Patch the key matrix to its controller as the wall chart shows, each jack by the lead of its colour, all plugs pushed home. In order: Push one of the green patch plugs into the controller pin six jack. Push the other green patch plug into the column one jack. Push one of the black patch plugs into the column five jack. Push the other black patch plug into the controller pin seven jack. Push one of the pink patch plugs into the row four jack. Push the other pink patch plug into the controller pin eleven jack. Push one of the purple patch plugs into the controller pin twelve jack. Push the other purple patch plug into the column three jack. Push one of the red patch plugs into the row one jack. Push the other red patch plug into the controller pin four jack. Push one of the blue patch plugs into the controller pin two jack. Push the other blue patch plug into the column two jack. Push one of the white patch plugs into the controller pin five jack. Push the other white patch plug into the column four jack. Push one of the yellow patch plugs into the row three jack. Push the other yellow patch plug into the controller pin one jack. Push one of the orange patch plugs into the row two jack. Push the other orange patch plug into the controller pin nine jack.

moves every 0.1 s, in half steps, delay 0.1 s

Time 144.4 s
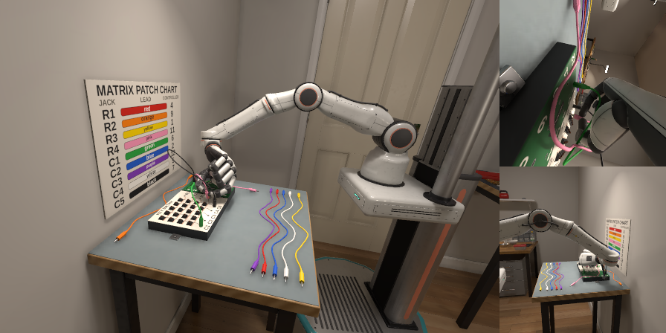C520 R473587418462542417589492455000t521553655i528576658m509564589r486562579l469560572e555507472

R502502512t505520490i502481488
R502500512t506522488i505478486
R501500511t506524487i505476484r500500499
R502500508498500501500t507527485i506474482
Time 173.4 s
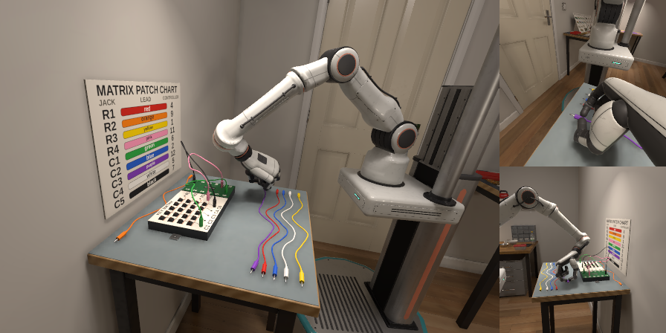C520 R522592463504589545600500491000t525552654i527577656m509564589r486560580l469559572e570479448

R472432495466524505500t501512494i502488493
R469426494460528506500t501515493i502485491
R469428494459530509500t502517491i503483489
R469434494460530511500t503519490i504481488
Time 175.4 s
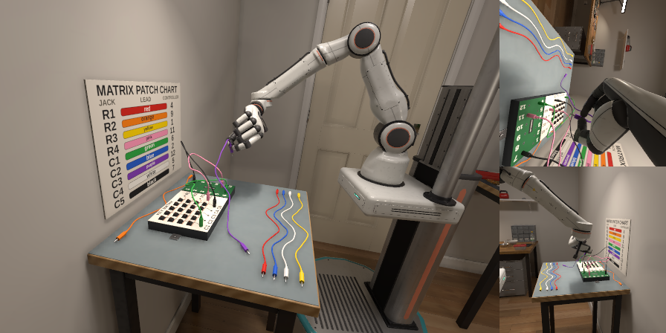C520 R487556447424553462543497410000t525553654i526577656m509564589r486561579l469559572e596457475

R501552497497504506500t503521489i505479486
R503556498t503519490i504481487
R503556501t502516491i503483489
R503554501t502512494i503487492m500501499r499501498l500501499
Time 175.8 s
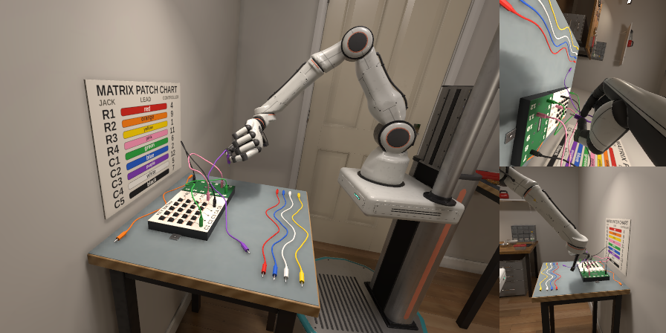C520 R486568446421548463541496409000t525552654i527577656m509564589r486561579l469559572e589462477

R504554500t501511495i501489493r499501499l500501500
R504554500
R503546501t501510496m500500501
R503538501t502510495l501499501
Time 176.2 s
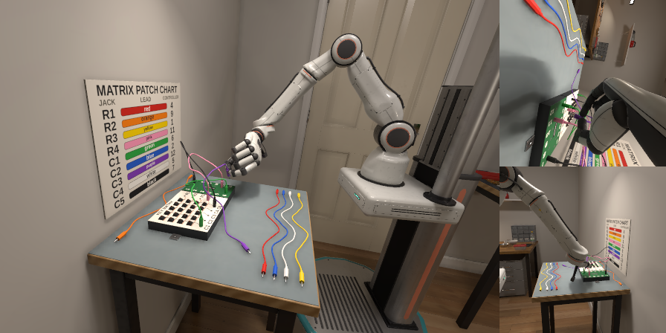C520 R486580446421548463541496409000t525552654i527577656m509565588r485561579l468560571e583468479

R503526501i501490494
R502516499
R502506499
hold
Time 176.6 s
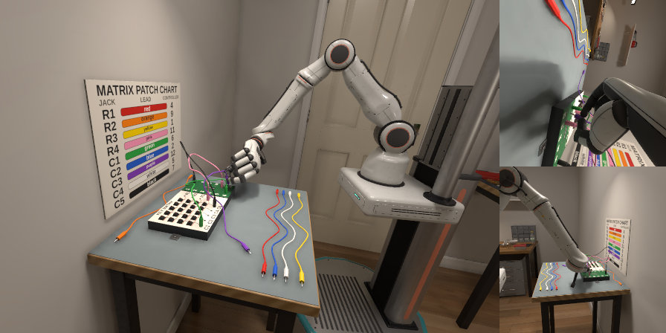C520 R486586446421548463541496409000t525552654i526577656m509565589r485561579l468560572e580470480

hold
R501500493505500502500
R499502489511500503500
R500504491510500501500t501512494i502489493r500500501
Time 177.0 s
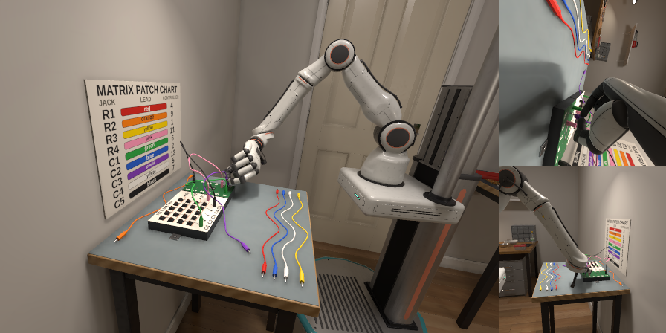C520 R486586445420549465541500409000t525552654i526577656m509565589r485561579l468559572e581469478

R503506496
R505506502t501510495i502490494
R508504507t502511494i503489493r500500499
R509502509t502514493i503487491
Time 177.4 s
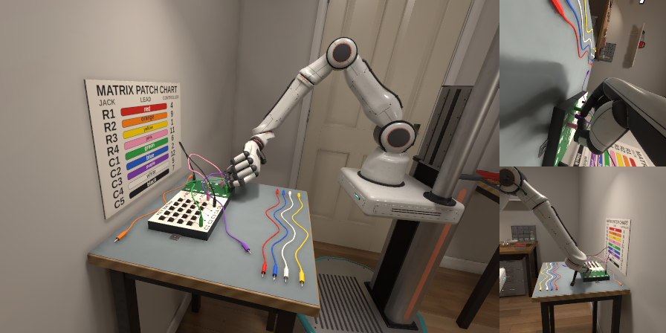C520 R486588445420550466540502409000t525552654i527577656m509565589r485561580l469559572e581469478

R509500509t502516492i503484490
R510500506499500498500t502514493i501486491
R509500504497500499500t503516492i503484490
R508502502t503519490i504483489
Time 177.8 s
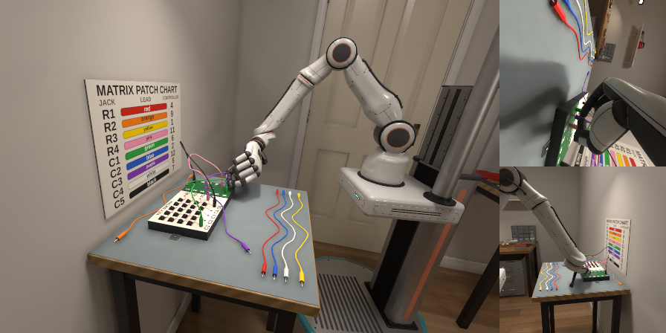C520 R488588446421550465541501409000t525552654i526577656m509565589r485561579l469559572e581469479

R507506501t502516491i503485490
R504504500499500498500t503519490i504482488
Rt503521489i503480487
Rt504523487i502478484
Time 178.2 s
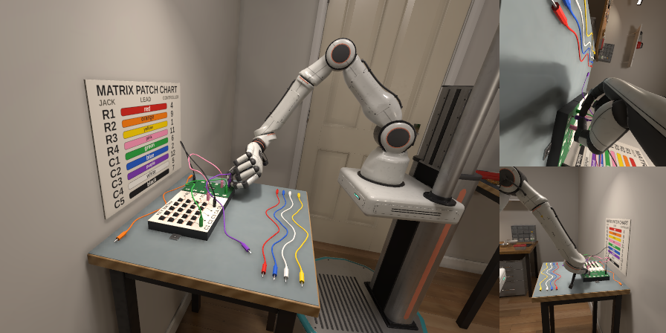C520 R488589446421550465540500409000t524552654i527577656m509565589r485561579l469559572e581469479

Rt504519490i503481487m500500499r500501499
Rt504515493i503485490m500500498r500502498l500501498
R503498501t503510495i502489493
R504502500i502490493r500500499l500500499
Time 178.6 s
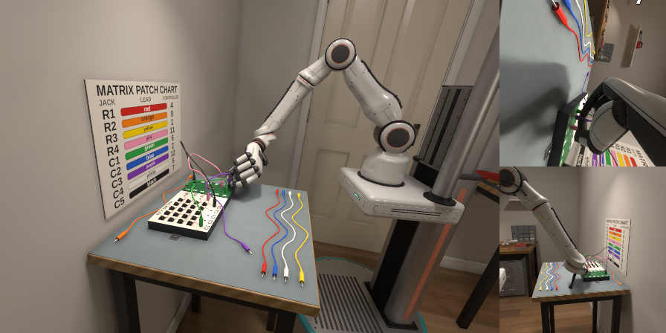C520 R488589447421550465540500409000t524552654i526577656m509565587r486562578l468560571e581469479

R504504500m500500501l501500501
Rt503512494i503488492r500499501
R503502501t503515493i503485491l501500501
Rt503517491i503483489m500500501
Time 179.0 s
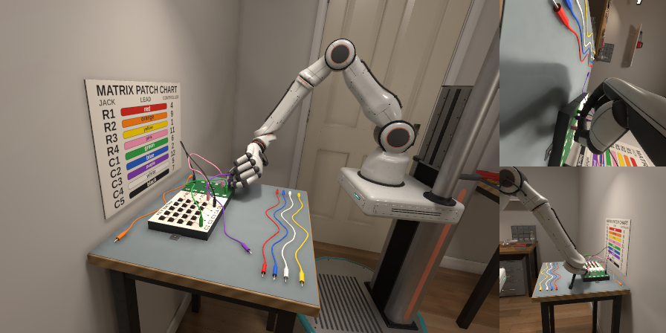C520 R488589447421550465541500409000t525552654i527577656m509565588r486562578l468560571e581470479

Rt503519490i502481487
Rt504522488i501478485
R503500501
R503502501t505517491i503482488
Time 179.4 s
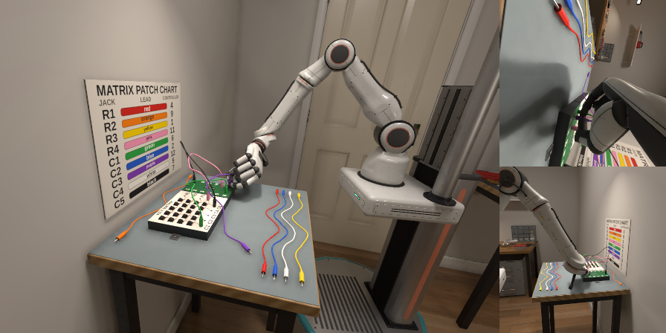C520 R488590447421550465540500409000t523553654i527577656m509565588r486561579l468560571e581470480

R504506500t506519490i504481487
R506512499t506521488i504479485
R506516499499500498500t506523488i505478485
R508520498t505524487i505476484
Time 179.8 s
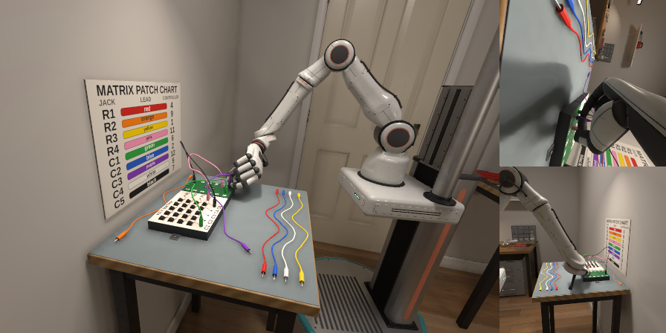C520 R488591447421550465540500409000t524552654i526577656m509565589r486561579l468560571e580470480

R510522497
R510522497500500496500
R510520497
R510518497t505525486i505477485
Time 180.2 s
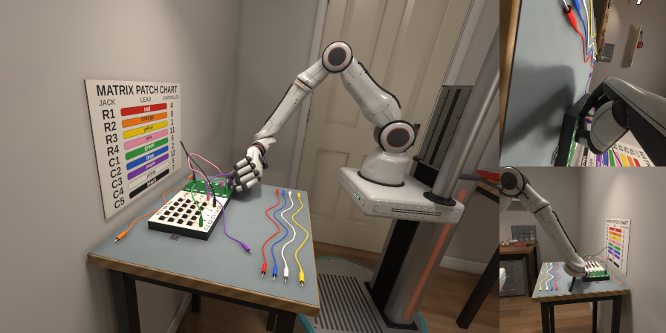C520 R489593447421551465540499409000t523552655i527577657m509565589r486561579l468560571e579472480

hold
hold
hold
hold
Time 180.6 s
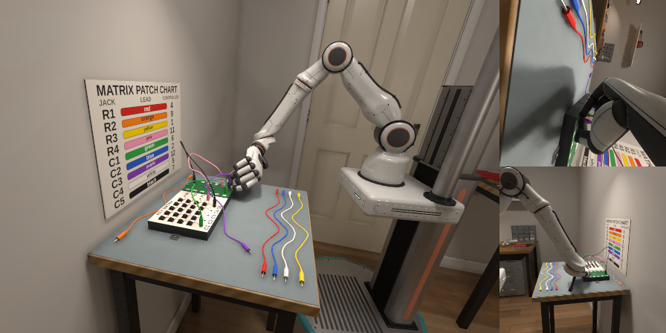C520 R489593447422551465540499409000t523552655i526577657m509565589r486561579l468560571e579472480

Rt504519489i504482489
Rt501507497i501494497
Rt500499500i500501500
Rt500498500
Rt500498500i500503500
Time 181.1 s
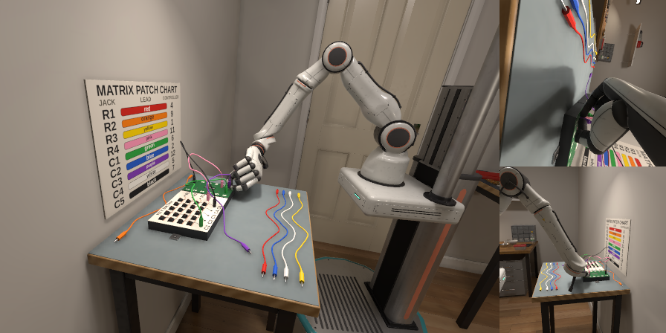C520 R489593447422551465540499409000t523551655i526577656m509565589r486561579l468560571e579472480

Rt500497500
Rt500495500i499508501m500499502r500499502l500499502
Rt501496500i498509502m500496506l502496504
Rt502497499i498510502m500496508r500497508l501498505
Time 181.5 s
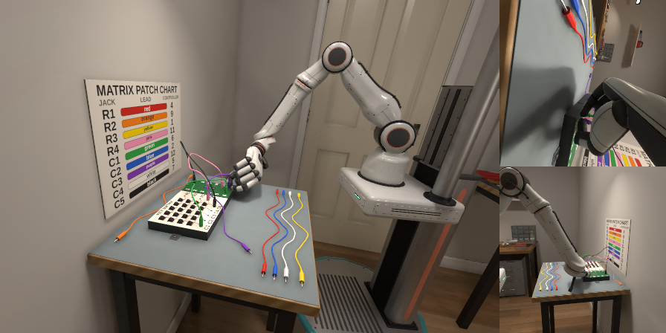C520 R489594447422551465540499409003t522547655i526580654m509563591r486561581l469558573e579472480

Rt503499500i499509503m500499510r500498505l501498508
Ri498508504m500500506r500498509
Rt504500500i499508504m500500504r500499507l500500504
Rt503503500i499504503m499501506r500499506l501499504
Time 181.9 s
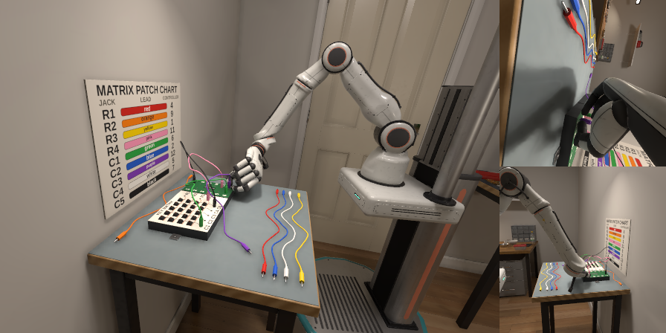C520 R489594447422551465540499409005t522546654i526583654m509561600r486557591l469556581e579472480

R506506494t503506499i500500501m499501503r500500501l501500501
R506498494499500503500t503510497i501496499m500501497r500500496l501500497
R502488495t503511496i501493497m500500495
R500480496t502508497i501494498m500500495r500500496l501501496
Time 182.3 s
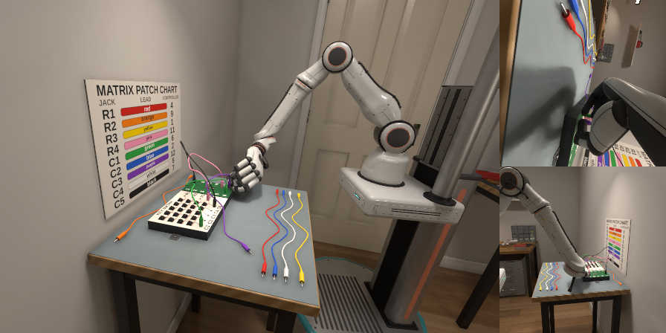C520 R489593447421551465540499408000t525550654i526580654m509561600r486557589l470556580e579471480

R500476496501500502500t500498501i499504503m500499505r500500503l500500502
R501478493t499497502m500499505r499501505
R502486495501500502500t498497502
Rt498498501m500501502r500500503l500500503
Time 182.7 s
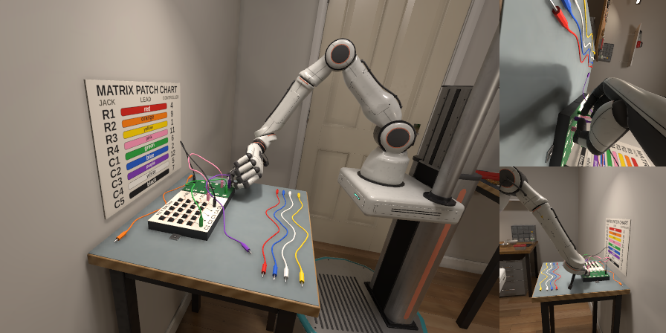C520 R489589446421551465540500408002t525549655i526584656m509560603r486558592l469556582e581469479

R500498500t499499500r500499501
Rm500501502
Rt501501499l501499501
hold
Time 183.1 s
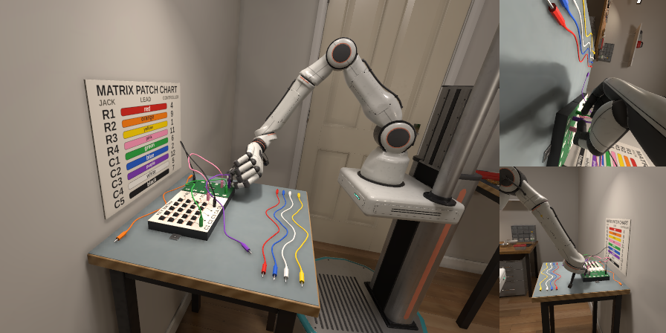C520 R489589446421550465540500408004t524548655i526585657m509561605r486557594l469555584e581469479

Rt500506500i500495500
Rt500505500
Rt500499500i501495500
Rt500498499i500495500
Ri500495500
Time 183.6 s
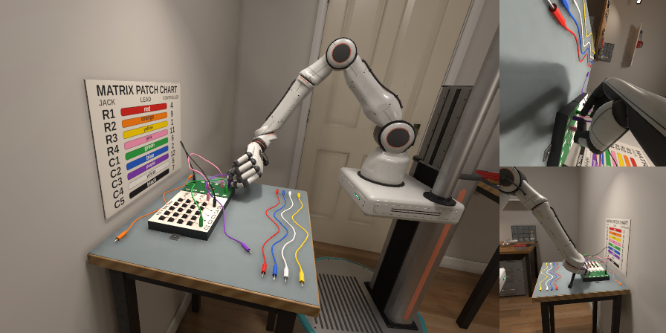C520 R489589446421550465540500408000t524549655i526579657m509561605r486557594l470555585e581469479

Rt500501500i500498500
Rt501508498i501495497m500501499r500500498l500501499
Rt502517493i503487492m500500496r500500496l501501497
Rm500500495r500500496l501501496
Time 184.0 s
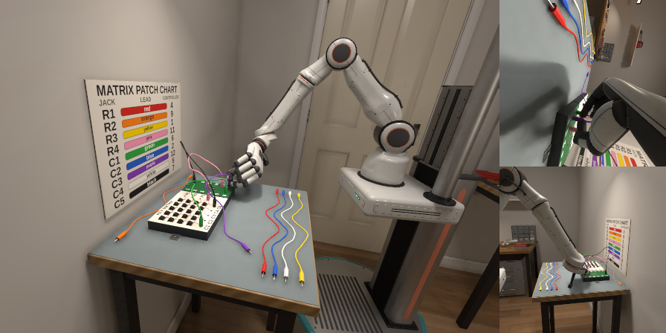C520 R489589446421550465540500408000t524550655i527576656m509562604r486557593l469556584e581469479

Ri502487493m500500495r500500496l501501496
Rt501516492i501486492m500500495r500500496l500501497
R503504498t502517492m500500496r500501496l500501497
R503508498i503485491m500500496r500501497l500501497
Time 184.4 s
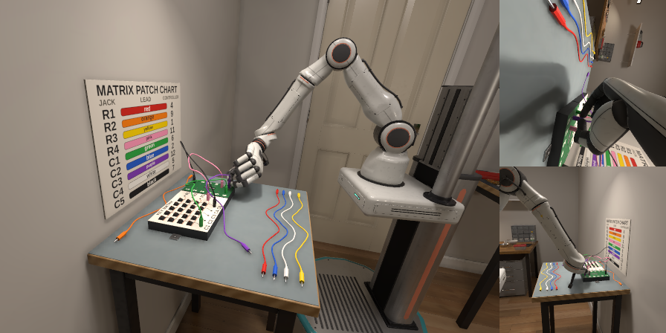C520 R489589446421550465540500408000t524551655i526576657m509562597r486557587l469557578e581469479

R506514499
R508518498499500498500t504518491i503484489m500501497r500501498l501500498
R510518497498500497500
R510518494t506519490i502483488r500502498
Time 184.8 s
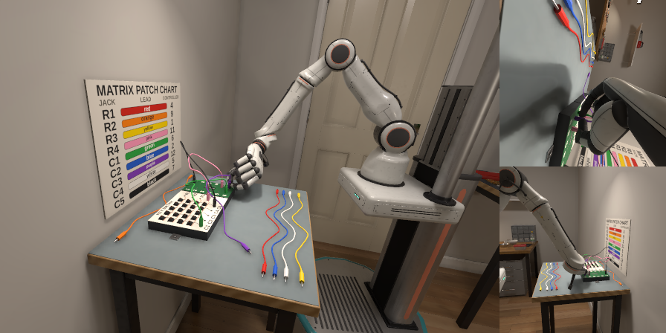C520 R489591446421550465540500408000t522551655i527575657m509562594r486558585l470558576e580470479

R510516494
R511512496499500498500t506521489m500501499r499502498l500501499
R513510495
Rt506522488i504482487
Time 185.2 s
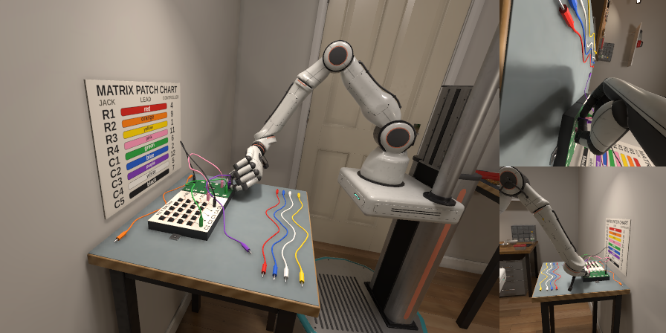C520 R489593446421551465540499408000t522551655i526575657m509563592r486560583l469558575e579471480

hold
Rt506523488i504481487m500500499r500501498l500500499
hold
R515512494498498497500t506524487i504480486m500500499
R515514494t506525486i504480485m500500499l501500499
R515514494
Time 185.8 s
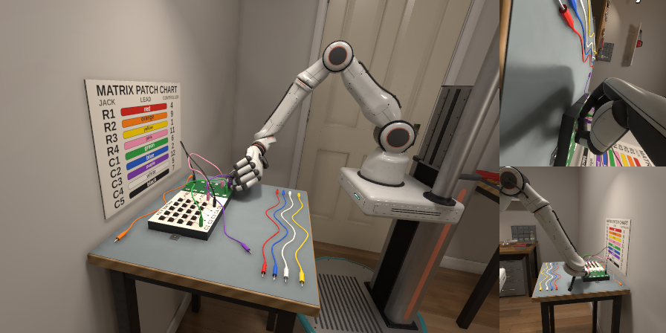C520 R489593446422551465540498408000t522551655i527575657m509564591r486561581l469559574e579471480

Rt506526486i504479484m500500499r500500499
hold
hold
R514508492t504514494i502488493
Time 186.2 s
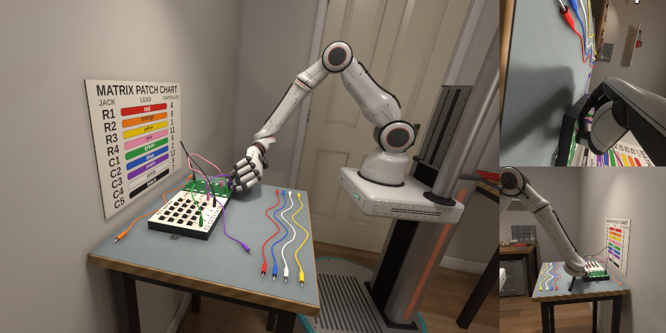C520 R489593446422551465540498408000t521551655i527575657m509564590r486560580l469559573e579471480

R512504493500500500500t501500500i499500500
R510502494t500499500i499501500
R509500495t500499499i499503500
R503492498t501499499i500504500
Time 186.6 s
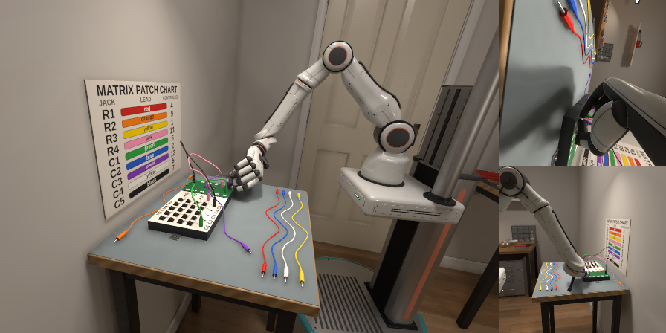C520 R490593446422551465540498408002t520547656i526576657m509564590r486560580l469559573e579471480

R499484498501500502500t501499499i500504500
R496478500t502497499i499508500m500499506r500500504l500500503
R495476503501500502500t503497499m500498510r500499506l500499505
R493476504t503499499i499504500m500498510r500499504
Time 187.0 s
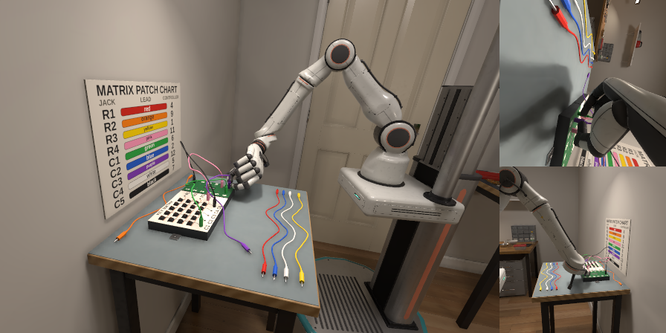C520 R489589446421551465540499408007t523544655i526584657m509562596r486560584l469558576e581469479

R495480503499500503500t502502500m499500508r500496506l501497507
R498488501t501504500m499500503r500498505l501498505
R503496501501500502500t500504500m500500503r500498505l500500502
R503498501m500500503r500500503l501500503
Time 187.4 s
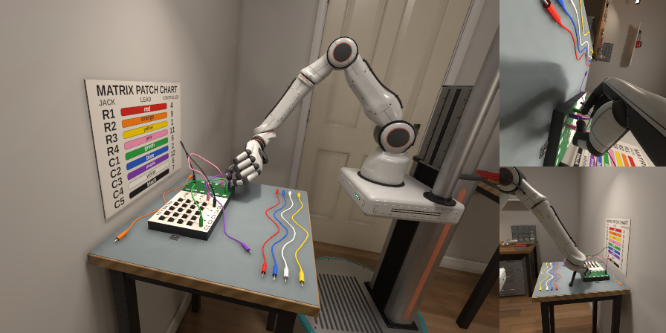C520 R488586446421550465540500408003t525548654i525585657m509561603r486557591l469556582e582468479

Rr500500503l501500502
Rt500502500i500497499r500500503l501499503
Rt500504500i501494499
Rt500504500i501495500
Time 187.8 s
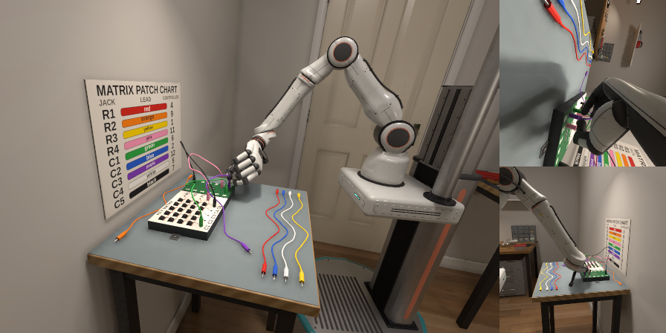C520 R488586446421550465540500408000t525551654i526581656m509561605r486557594l470555585e582468479

Rt500504500i501495500
Rt500503500i500495500
Rt500503500i500495500
Rt500501499i500498499l500500499
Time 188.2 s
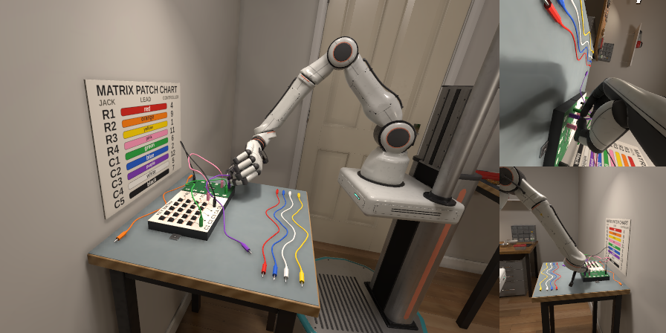C520 R488586446421550465540500408000t524554655i526577657m509561605r486557594l470555585e582468479

Rt501508496i501493495m500501497r500501497l500501497
Rt502518491i503483490m500499495r500500496l501500496
Rt503520490i504482489m500500495r500500496l501501496
Rt503518490m500500495r500500496l501501496
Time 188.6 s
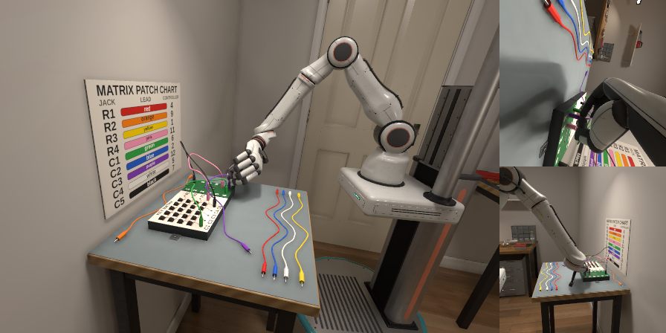C520 R488586446421550465540500408000t524555654i528576656m509561601r486557590l470556581e582468479

R503504501t504521488i503480487m500500495r500500496l501501496
R502506499m500500496r500501496l501501497
R503512498499500498500t505522488i505479487m500500496r500501496l500501497
R506518499t505522487m500500496r500501496l500501497
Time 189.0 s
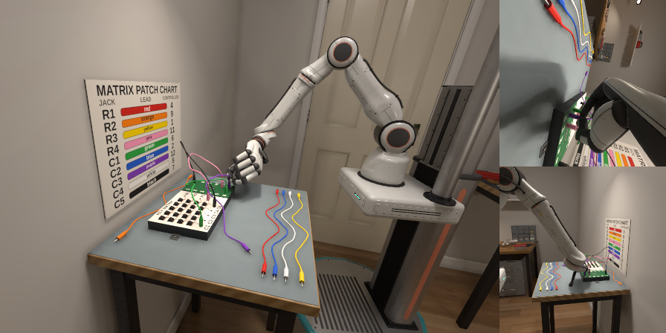C520 R488587446421550465540500408000t522556654i526575656m509562594r486558585l470558576e582468479

R508522498499500498500t505523487i505478486m500501496r499501496l500501497
R510526497500500496500m500501497l500501497
R510530497t506524486i505477485m500502498r499502498
R511534496
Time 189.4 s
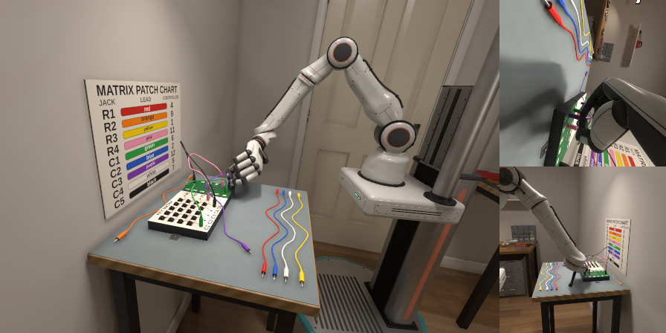C520 R488587446421550465540500408000t522556654i526575656m509563590r486559581l469559573e582468479

R511534496498500497500
Rm500501499r500502498
hold
hold
R507524496t505521491i504480490m500499501r500500501l500500501
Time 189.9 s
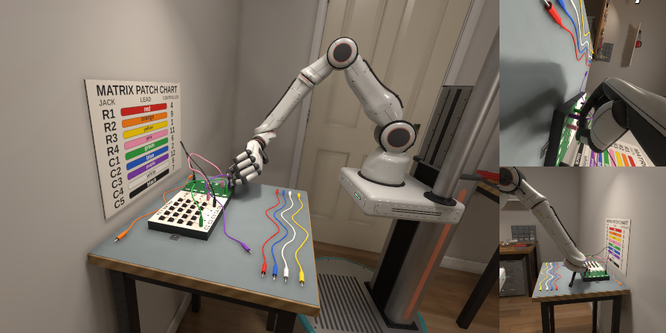C520 R488587447421550465540499408000t522556654i526575656m509564589r486561579l469559572e582468479

R503512498500500500500t504503508i500499507m500498506r500497504l501498503
R502492499501500502500t501477519i497521517m500498511r500498507l501498506
R497470499501500502500t499465519i496533517m499499513r500498512l501497510
R501454502501500502500t497464512i496532511r500499509
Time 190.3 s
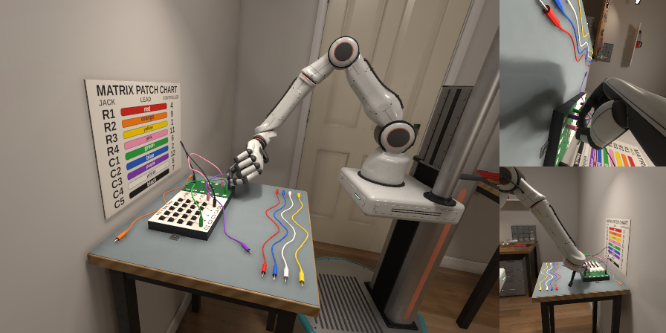C520 R489585447421551465540500408008t524545669i524587670m509562598r486558585l470557577e584466478

R519448510503500496500t499484503i498519504m500500505r500499506l500499505
R540446519507500484500t500497500i499508502l500500502
R554444523510500474500t500501500
R563440527514500464500t500499501
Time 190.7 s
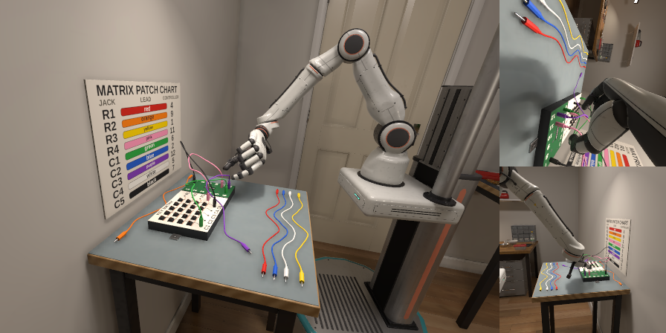C520 R494574449425558468540500408045t522521676i521613678m509562605r486557593l469555584e596457475

R565440526518502458500i500499500
R553434509516506459500t500499500
R540428485514514463500
R519424453509524467500
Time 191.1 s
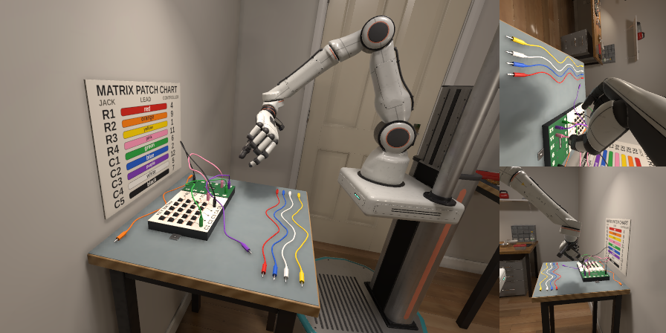C520 R508562453444580478537500407046t522520677i521613678m509562605r486557593l469555584e611450469

R503428427503530473500
R494438412497536474500
R492450408493540472500
R492464408490540469500
